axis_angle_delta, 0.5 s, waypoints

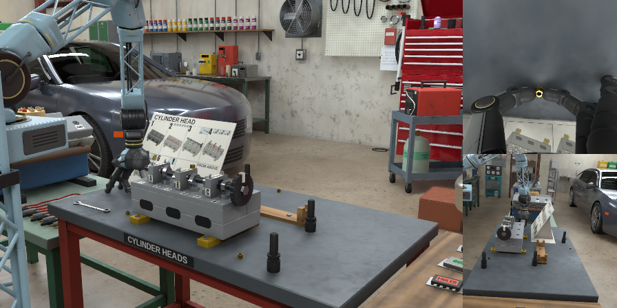R 602 -22 7, 1 0 -100, 21 98 1, 9, tips 0 -19 158, 30 116 164, 0 14 160, -30 116 164. Camera -809 -1011 524, 89 39 -21, 40 -92 0

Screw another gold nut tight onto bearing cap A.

position: -5.0 -7.8 16.0; rotation: -0.02 0.02 -1.00 16.8; gripper: 0.0; thumb: 0.0 0.3 -0.1; index: 0.0 -1.0 0.6; middle: 0.0 -0.3 -0.1; ring: 0.0 -1.0 0.6
